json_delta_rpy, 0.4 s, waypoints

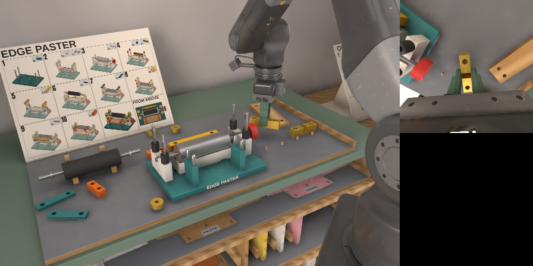R 405 -348 885, 0 0 -100, 16 -99 0, 18. Base. Camera 122 483 1319, 44 -76 -48, -87 -49 -4

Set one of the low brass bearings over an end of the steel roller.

{"arm": {"position": {"x": 16.7, "y": 70.4, "z": 107.3}, "rotation": {"roll": -0.2, "pitch": 0.0, "yaw": -28.2}, "grip": 0.00}}
